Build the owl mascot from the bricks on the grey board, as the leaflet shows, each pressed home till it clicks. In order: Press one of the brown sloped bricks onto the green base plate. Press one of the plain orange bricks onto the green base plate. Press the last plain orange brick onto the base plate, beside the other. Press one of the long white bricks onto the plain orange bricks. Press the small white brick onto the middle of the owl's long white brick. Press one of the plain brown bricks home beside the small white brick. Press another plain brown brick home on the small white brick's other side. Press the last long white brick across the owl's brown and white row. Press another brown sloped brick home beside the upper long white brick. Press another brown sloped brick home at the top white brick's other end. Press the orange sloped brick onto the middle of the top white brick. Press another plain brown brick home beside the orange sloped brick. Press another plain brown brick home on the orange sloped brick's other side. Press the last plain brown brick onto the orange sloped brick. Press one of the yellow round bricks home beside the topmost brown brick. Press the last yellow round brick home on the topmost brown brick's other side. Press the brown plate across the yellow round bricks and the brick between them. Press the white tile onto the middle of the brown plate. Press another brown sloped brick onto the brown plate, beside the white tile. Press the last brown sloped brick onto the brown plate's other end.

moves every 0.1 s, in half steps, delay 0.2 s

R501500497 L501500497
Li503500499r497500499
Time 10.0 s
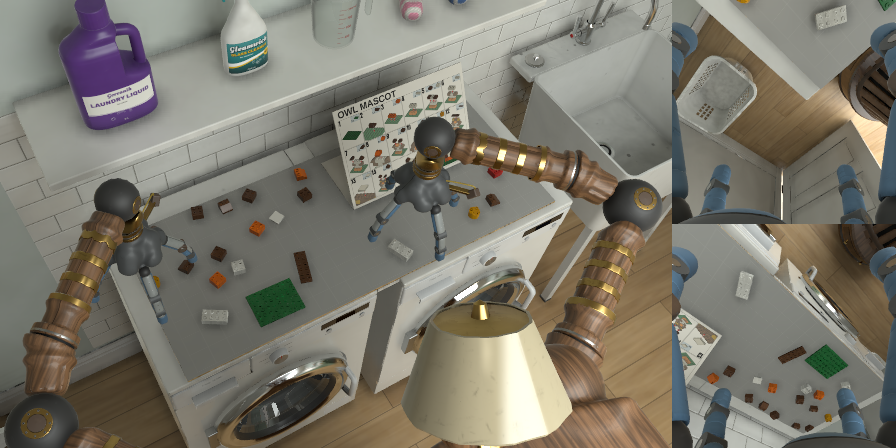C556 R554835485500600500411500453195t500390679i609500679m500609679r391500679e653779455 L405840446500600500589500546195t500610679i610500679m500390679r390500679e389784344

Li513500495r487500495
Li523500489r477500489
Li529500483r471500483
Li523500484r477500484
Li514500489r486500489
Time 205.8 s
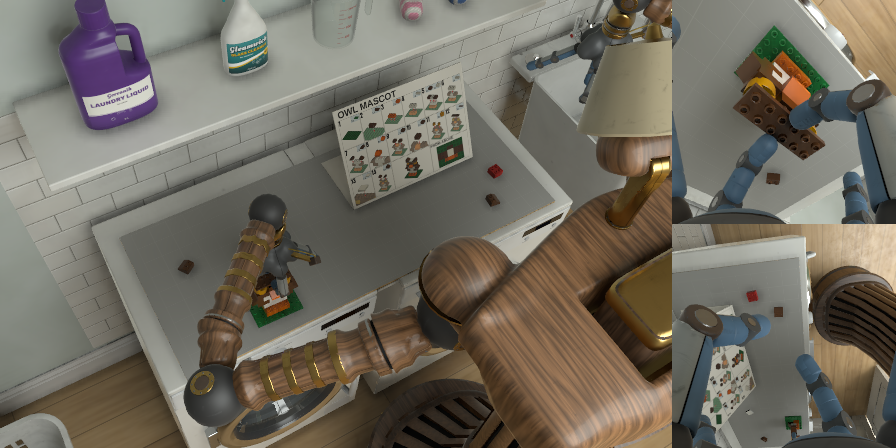C556 R663807565500600500462500407044t500468679i643500660m500532679r355500658e752757515 L472882469500600500546499411025t500521663i622500674m500477663r379500675e453809367

L501508497
L501506497
L499508498
hold
L501508497
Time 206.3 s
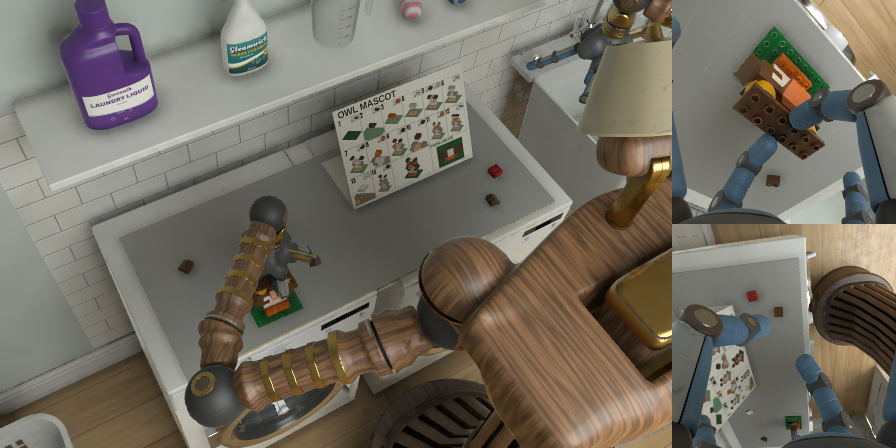C556 R663807565500600500462500407044t500468679i643500660m500532679r355500658e752757515 L472883469500600500546500411025t500521663i622500674m500476662r379500675e453809367

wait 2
L499506498t500499499m500503499
L499502498t500500501m500501500
Lt500501500m500499500
L501500497t500502500m500498500
L501498497t500503500m500497500
L499494498t500505500i503500498m500496500r497500498
L499492498t500509500i513500492m500493500r487500492
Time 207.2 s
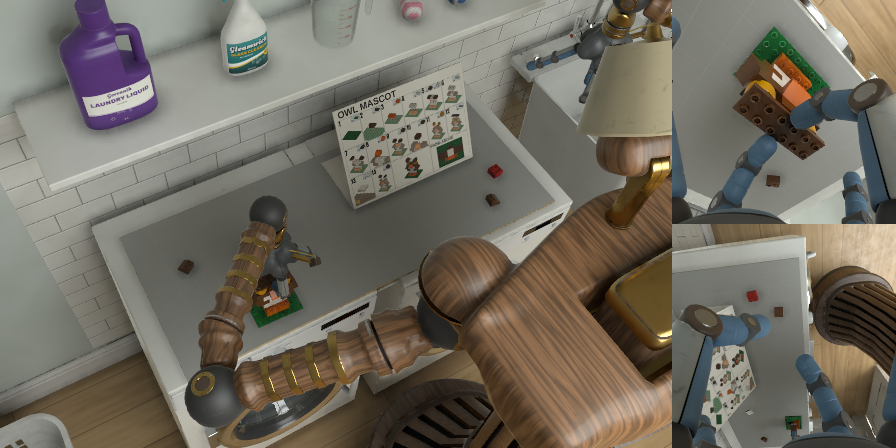C556 R663807565500600500462500407044t500468679i643500660m500532679r355500658e752757515 L472883469500600500546499411029t500523663i622500674m500475662r379500675e453809367

L501492497t500497500i524500484m500503500r476500483
L500490500t500495500
L500488500t500495500m500504500
Lt500495500m500505500r495500496
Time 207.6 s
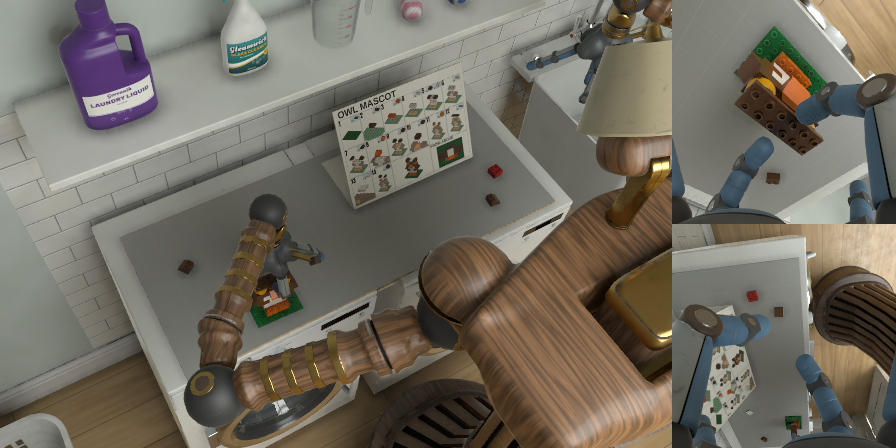C556 R663807565500600500462500407044t500468679i643500660m500532679r355500658e752757515 L472881469500600500546500411030t500524663i642500661m500474663r359500661e453808367

Lt500495500m500504500
Lm500505500
L499504498t500495500m500505500
Lt500495500m500505500
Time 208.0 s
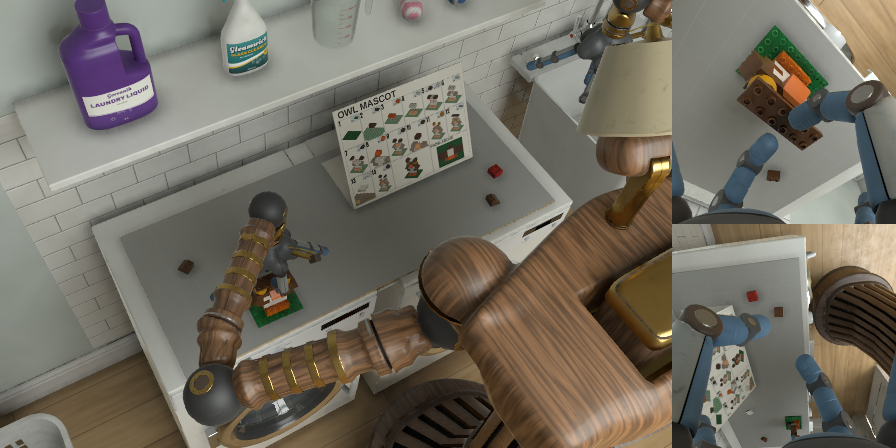C556 R663807565500600500462500407044t500468679i643500660m500532679r355500658e752757515 L472880469500600500546500411020t500518663i645500658m500479663r354500657e453808367

L501504497t500495500m500505500
L501504497t500495500m500505500
L501504497t500495500m500505500
L499506498t500495500m500505500
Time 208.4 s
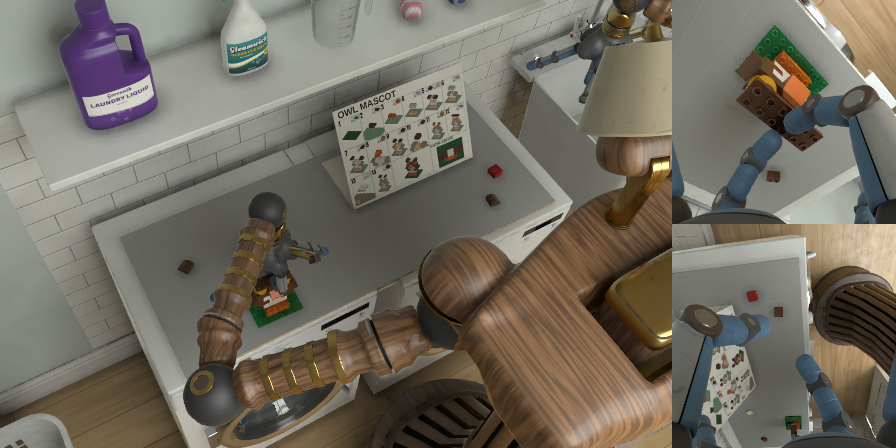C556 R663807565500600500462500407044t500468679i643500660m500532679r355500658e752757515 L472880469500600500546500411008t500513663i645500658m500485663r354500657e453808367

L499510498t500495500m500505500
L501520497m500505500
L501528497m500505500
L501538497t500499499m500503498r501500501e503510501
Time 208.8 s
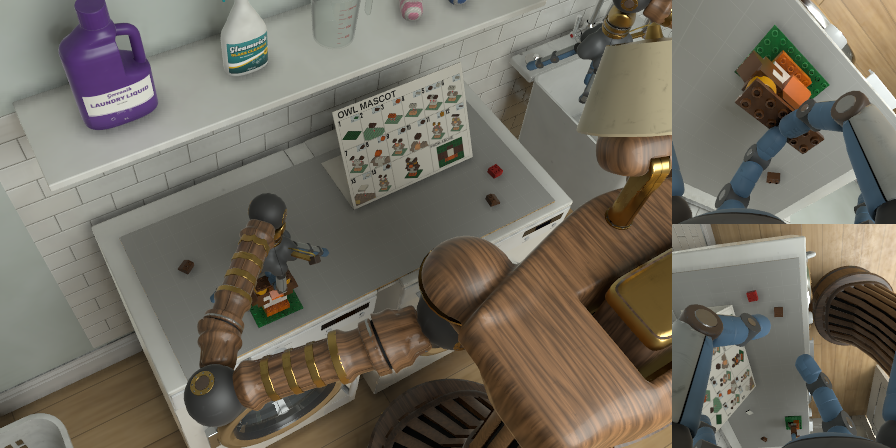C556 R663807565500600500462500407044t500468679i643500660m500532679r355500658e752756515 L472881470500600500546500411000t500506662i645500658m500490662r354500657e453809367

L501546496t500494495i497500502m501511492r506500505
L501540496t500489492i493500506m501518486r507500506
L501538496t500488492i492500507m501520486r508500506
Lt500488493i492500506r508500506
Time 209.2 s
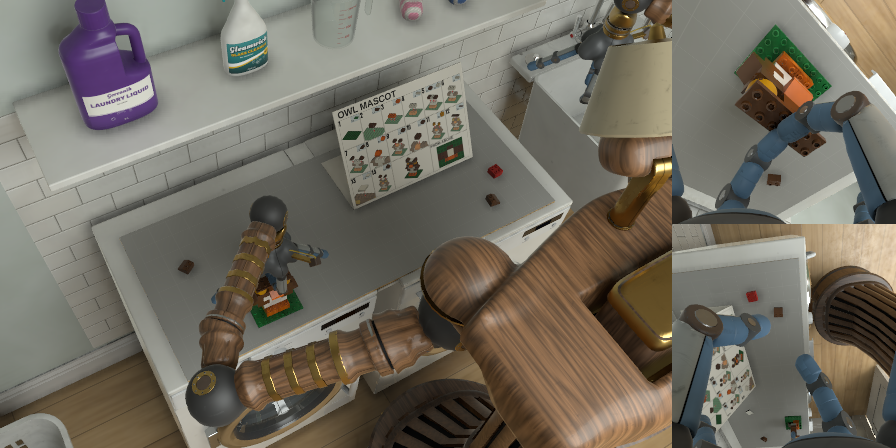C556 R663808565500600500462500407044t500468679i643500660m500532679r355500658e752757515 L472883470500600500546500411000t500505658i642500661m499491658r358500661e453809367

Lt500490495i492500506m500519489r508500506
Li492500506r508500505
Lt500501506i513500489m500499506r489500491
L499530496t500511506i513500490m500493506
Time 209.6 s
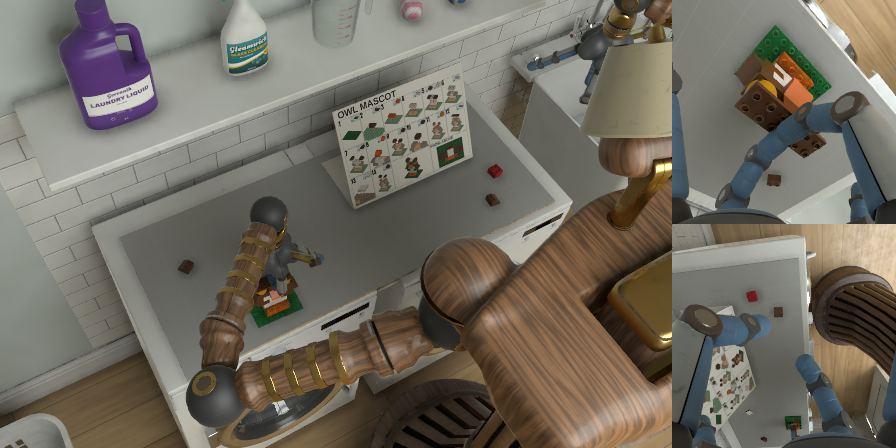C556 R663808565500600500462500407044t500468679i643500660m500532679r355500658e752757515 L472883470500600500546500411000t500504657i630500671m500491657r367500668e453809367

L499508496t500517506m500487506r488500491
L501484502499496498500t500522506i506500495m500482506r495500496
L503462535500480500500t500518504i505500496m500477505
L508456573500464500500t500516502i505500496e485494581
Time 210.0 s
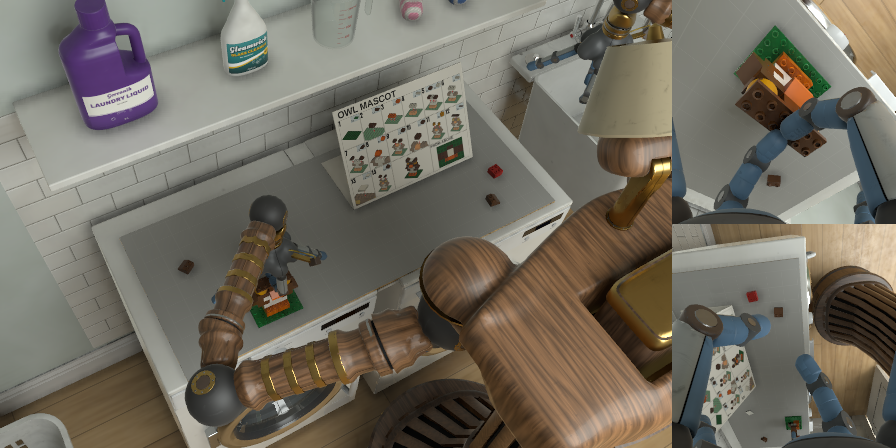C556 R663808566500600500462500407044t500468679i643500660m500532679r355500658e752757515 L472882470500600500547499412017t500519662i641500662m500482661r355500658e453809368

L510484600500460500500t500508500m500492500e489506605
L507520609500460500500t500504500e500522612
L506548608501468502500i502500498e508532607
L502562601503476501500t500499500e516532598
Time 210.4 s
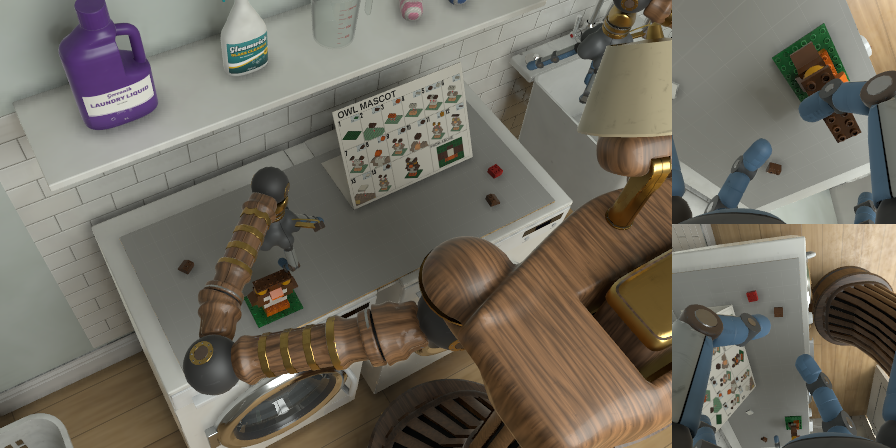C556 R663808566500600500462500407044t500468679i643500660m500532679r355500658e752756515 L474878490501600499570498428045t500533663i644500659m500468662r354500657e451811388

L501566599503482501500e521530594
L500564599503486501500e524526597
L498564602503490503500e528522596
L493562599503494503500e532516595
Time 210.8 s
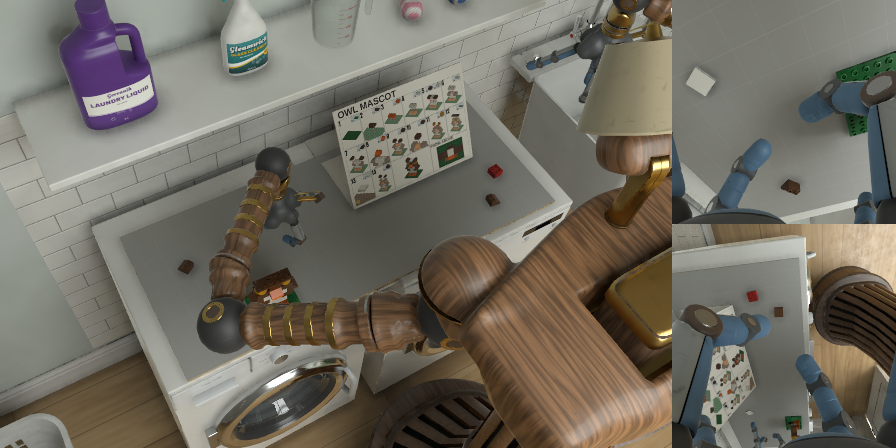C556 R663807565500600500462500407044t500468679i643500660m500532679r355500658e752756515 L474892512501600498580498440044t500532663i644500659m500468662r354500657e456817411

L490554590503496503500e530510585
L491546573505496503500e527508569
L492534551
L492522534
